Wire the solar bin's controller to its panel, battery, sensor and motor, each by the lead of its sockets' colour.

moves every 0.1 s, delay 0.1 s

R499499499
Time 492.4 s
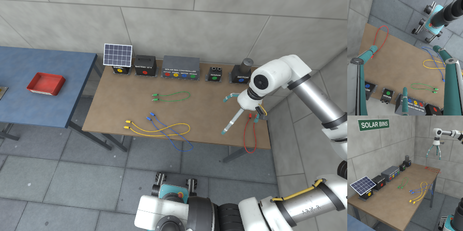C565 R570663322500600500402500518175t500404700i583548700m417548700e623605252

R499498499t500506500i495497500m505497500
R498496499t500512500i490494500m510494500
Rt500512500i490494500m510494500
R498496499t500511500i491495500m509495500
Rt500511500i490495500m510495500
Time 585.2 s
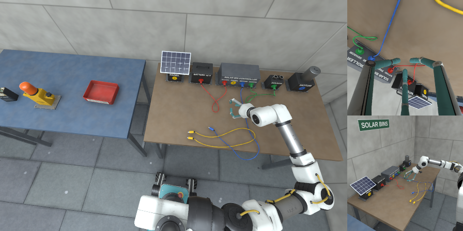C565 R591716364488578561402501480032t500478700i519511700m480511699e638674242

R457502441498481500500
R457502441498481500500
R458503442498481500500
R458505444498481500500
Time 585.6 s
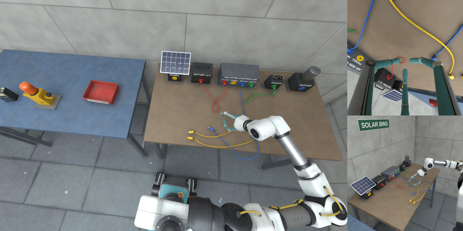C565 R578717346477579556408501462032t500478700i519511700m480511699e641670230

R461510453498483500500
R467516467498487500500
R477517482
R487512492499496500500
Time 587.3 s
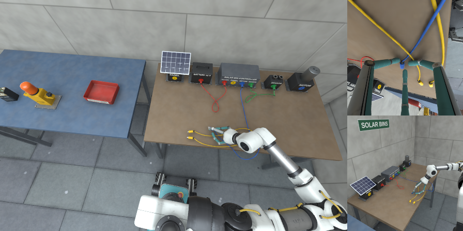C565 R562733330465581548419500442029t500476700i509511695m479512700e641671226

Rt500512500i500494504m511494500
Rt500504499i508499503m502499499
Rt500520492i484486492m523486489
Rt500538483i464475477m543474474
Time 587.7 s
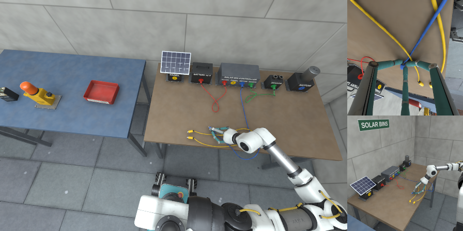C565 R562733331466581548419500442013t500485699i505507697m488508699e641671226

Rt500548474i452468463m554467461
Rt500545476i454472465m548468464
R498503498499499500500
R498503499i457474467
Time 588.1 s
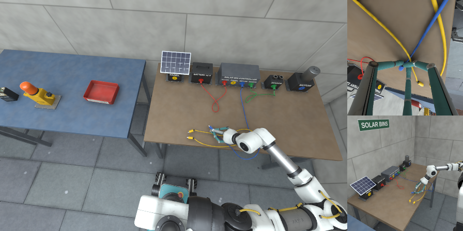C565 R562733331466580548419500442004t500489697i497500693m505510694e641671226

Rt500528485i485488491m525475480
R500503499t500514496i513505518m504485500
Rt500503502i521510524m488496515
Rt500474513i549526530m452518528
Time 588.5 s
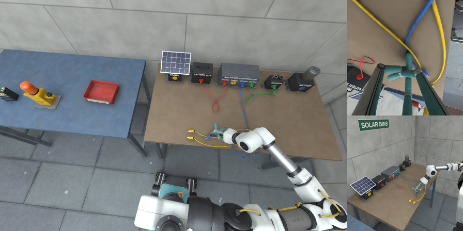C565 R562733331466581547419500442055t500517687i458478670m535491673e641671227

Ri549526528m442522530
Rm436523527
Rt500494502m453514513
Rt500494502m459509508
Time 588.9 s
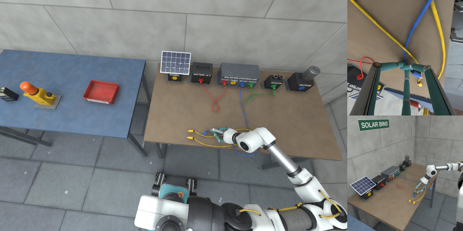C565 R562733331466581547419500441009t500495698i492500694m484510703e641671226

Rt500494502m506496498
Rt500493503i511500503m526490495
Rt500488503i516503503m525492494
Rt500481503i524506504m508499496
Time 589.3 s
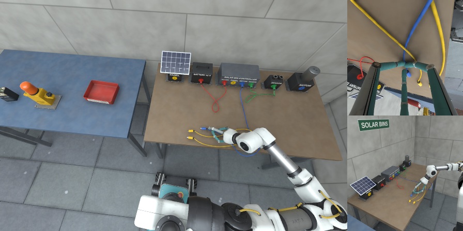C565 R562733331465581548419500441012t500494698i498504697m476510704e641671226

R499502500t500476502i530510504m496504498
Rt500478501i532512504
R500502497t500485501i533512505
R500501496t500495500i535512506
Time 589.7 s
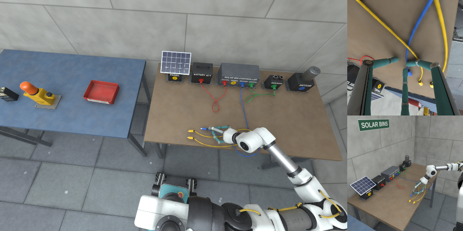C565 R562733331465580548419500441029t500468700i506506694m482511700e641671226

R500501496t500507500i536512507
R500501496t500511499i537513507
R500501496t500510499i537513507
R500500496t500505499i538514507
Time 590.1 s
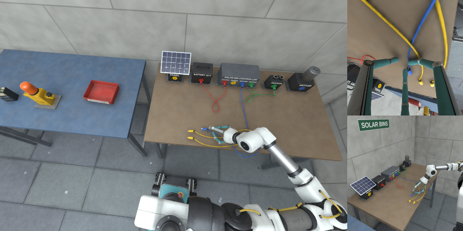C565 R562732331465580548419500441029t500474700i512508695m481511700e642671226

R499498496i539514507
R498495496499499499500t500501500i539514507
R497491496499497499500i538514506
R496491497499494499500i535513505
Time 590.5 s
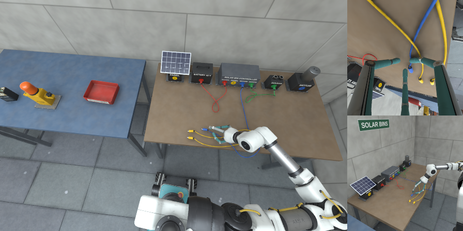C565 R562730331465580548419500441033t500477699i521511699m481511700e642670226

R494493498499491500500
R492496499499488500500i524511502
R490498499499487500500i518510502
R489498500500486500500i513509502
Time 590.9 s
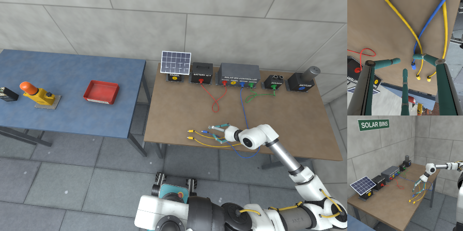C565 R560727331461581544426500433042t500478700i535513702m481511700e641671227

R489498500500486500500i508509502
R488498500500486500500i503510501
R488498501500486500500i499509501
R488497501500486501500i495506500
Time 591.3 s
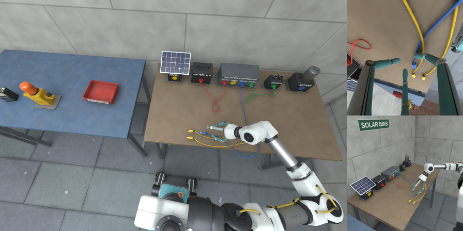C565 R557726331455581537437500422044t500478700i537517703m481511700e640673231

R489496502500487501500i492501499
R490495502501488500500i488495498
R491495502501488500500i488491497
R493496501i490492498
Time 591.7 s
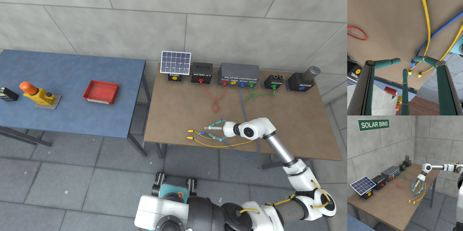C565 R553725331449581530449500414039t500478700i527518701m481511700e639676235

R496498500500495500500
hold
hold
hold
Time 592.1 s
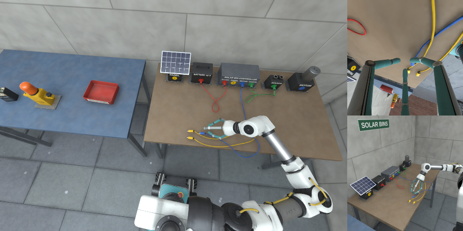C565 R552725331447581527455500411032t500478700i520512700m481511700e638678237

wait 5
R498499497499498499500t500496500i503502500m496502500
R497498496499496498500t500491500i508504500m492504500
R496497494498494497500
R496497493498493496500
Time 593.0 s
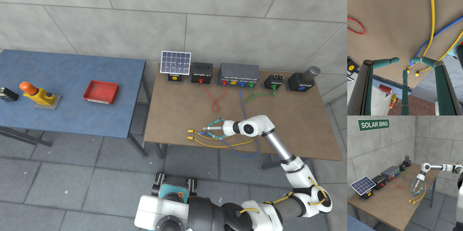C565 R552725330448582525457500410044t500471700i525514700m476514700e638678238

R495499493498493496500
R495502494499494496500
R496508495499496497500
R497511496
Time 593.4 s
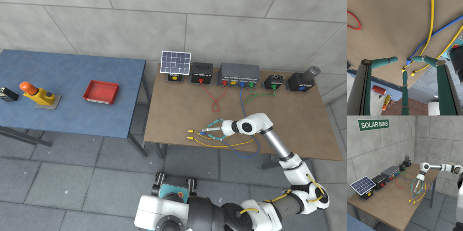C565 R551725328450584520464500407050t500469700i527516700m473515700e637678241

R497511493
R496508489
R494504484
R493500482
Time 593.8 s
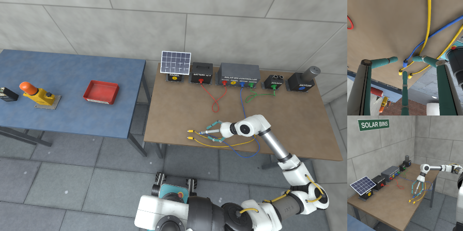C565 R550729326450585519465500406050t500469700i527516700m473515700e637679240

R493494483
R494490487t500503500i497499500m503499500
R498486496501499502500t500505500i495498500m505498500
R502486503501499504500t500505500m505497500
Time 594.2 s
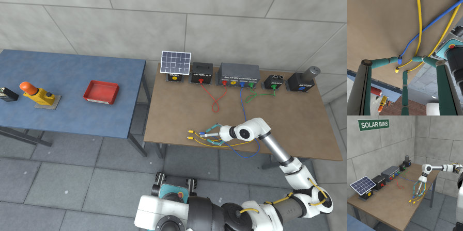C565 R548728321450585519465500406047t500470700i526515700m474515700e638678237

R504489508502500505500t500505500i495497500m504497500
R504493508502500505500t500504499i494497499m505497499
R503496506t500518495i478487492m522488492
Rt500504499i495497498m505497498
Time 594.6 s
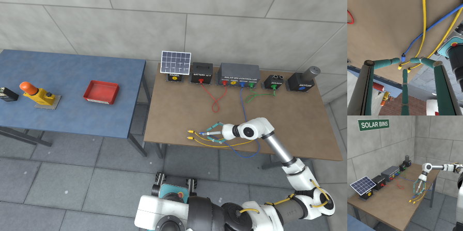C565 R550724323446582520465500406031t500477699i518511699m481511699e638677236

Rt500497502i505503502m495503502
Rt500491503m488507505
hold
hold
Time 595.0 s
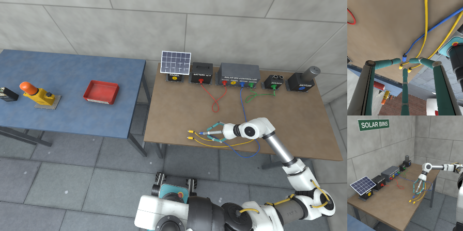C565 R550724324445581521465500406031t500478699i519511700m481511700e639677235

R496507501t500498500i502501500m498501500
R493516502500501500500
R493522502
R494522501
R497519500
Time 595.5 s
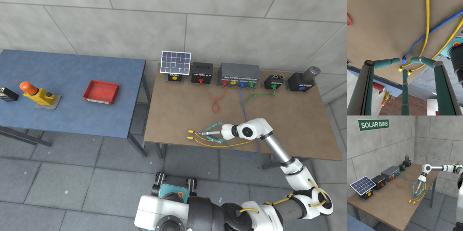C565 R549728324445581521465500406035t500476699i521512700m479512700e638679236

R498514500
R499510499i505501502
R498508500t500503500i505499503m503498500
Rt500508500i502497504m508495500
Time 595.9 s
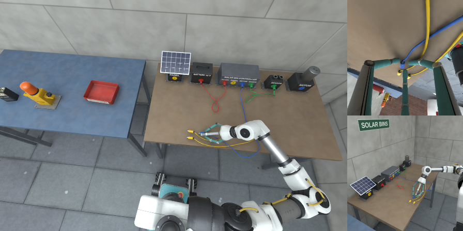C565 R549733325445581521464500407029t500476699i510510696m479512700e637680236

Rt500512500i499494504m511494500
Rt500512500i505498504m510494500
Rt500505500i503497503m505497500
Rt500508497i495493497m510493495
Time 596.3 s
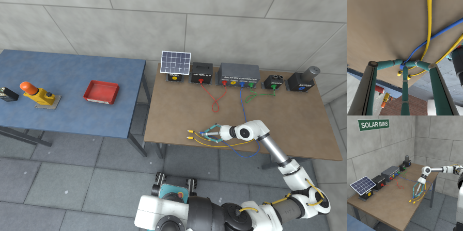C565 R549733325445581521464500407011t500485700i504507698m489507700e637680236

Rt500524489i473481485m530481483
R498503498499500500500t500539480i458474470m546472469
Rt500543478i455473467m547470466
Rt500545476i452472463m548468462
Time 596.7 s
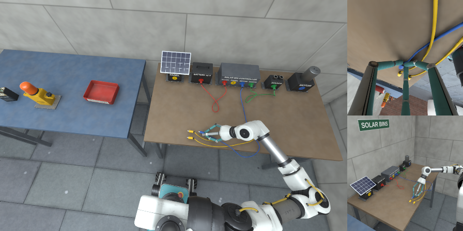C565 R548733325445581522464501407001t500488698i502502696m496506697e637681236

Ri452471463m548468462
Ri454473464m542465464
Rt500544477i455473466m540465466
hold
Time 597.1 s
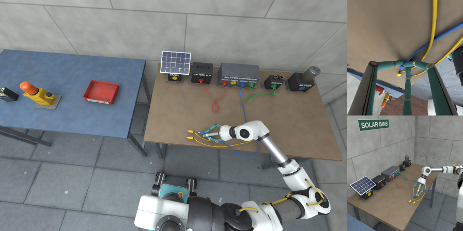C565 R548733325445581522464500407002t500488697i500501695m503509696e637681236

Rt500543477i456474467m539466467
R499497501
R500489507
R502480515500501500500t500542478i457474468m539466468e499496512
R505471523500502500500t500536483i463478476m532470476
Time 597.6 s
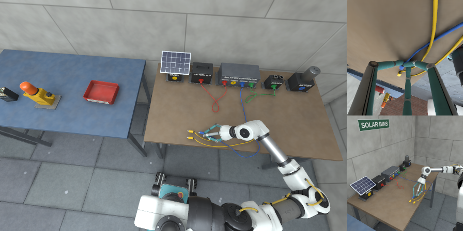C565 R548733325445581521464500407002t500488697i500501695m503510696e637681237

R510470527500506500500t500529488i471483483m524475483
R518473530500511499500t500521492i480488490m515480490
R525478531501515499500t500519493i482489491m513481491
R530485531501519499500i482489492m513481491
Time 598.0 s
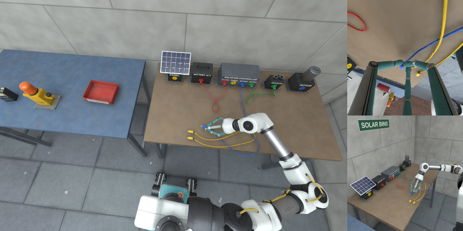C565 R552724334446581524459500409003t500488698i500501695m503510696e637679241

R533489530501521498500
R534492529501521498500
R534492528501521498500t500520493i483490492m512482492
R533493528502521498500
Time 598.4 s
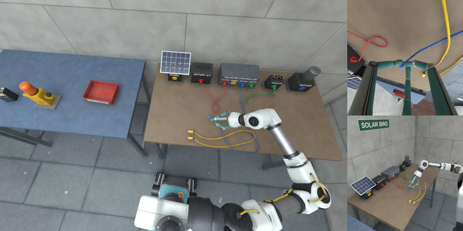C565 R563720345454581536440501420003t500487698i500500696m502510696e637676242

R533493528501522498500t500519493i485491492m511483492
R533493529501522498500t500519494i485491493
R533492529501522498500t500518494m510483493
R533493529501522498500i486492493
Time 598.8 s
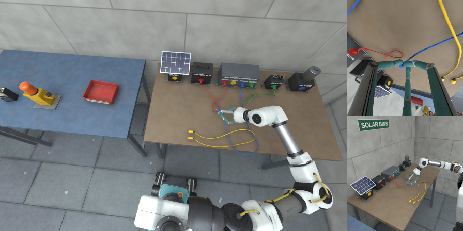C565 R575718355466582546422503437003t500487699i500500696m502510697e637675243

R533493529501522498500m510484493
R532493529501521499500t500518494i487493494m509485494
R532493530502521499500t500517494i488493494
R532492530502521498500i488493495m508485494
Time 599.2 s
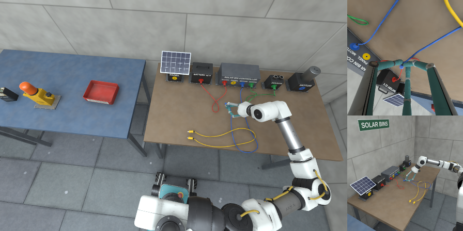C565 R586716364478582553411505455003t500486699i500500696m502509697e636674246

R532492530501522498500
R532492530501522498500i489494495
R533493530501522498500t500516495
R533493530501522498500e491495524
